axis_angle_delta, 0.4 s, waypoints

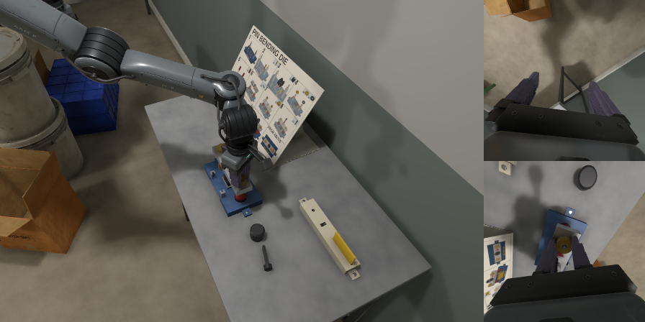R 478 -564 117, 0 0 -100, -91 -42 0, 29. L 220 220 213, 0 0 -100, 84 54 0, 94. Base. Camera 215 -1030 818, 32 56 -76, 86 -51 -1

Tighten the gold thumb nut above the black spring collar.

right position: -0.1 -0.1 0.1; rotation: 0.00 0.00 -1.00 20.9; gripper: 4.4
left position: 0.0 0.0 0.0
base: 0.0 0.0 0.0
